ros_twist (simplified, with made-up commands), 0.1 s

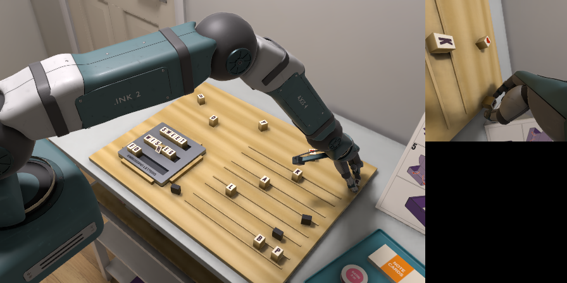R 711 -266 843, 4 -51 -86, 95 29 -13, 18, tips 15 23 124, 15 70 126, 6 43 74. Base. Camera -41 -484 1627, 54 50 -68, 67 -74 -1

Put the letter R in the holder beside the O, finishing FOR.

twist: {linear: {x: 0.000, y: 0.000, z: 0.000}, angular: {x: 0.00, y: 0.00, z: 0.00}}
gripper: {position: 0.010}
thumb: {thumb_x: 0.000, thumb_y: 0.000, thumb_z: 0.000}
index: {index_x: 0.000, index_y: 0.000, index_z: 0.000}
middle: {middle_x: 0.000, middle_y: 0.000, middle_z: 0.000}
cmd_vel: {linear: {x: 0.000, y: 0.000}, angular: {z: 0.00}}
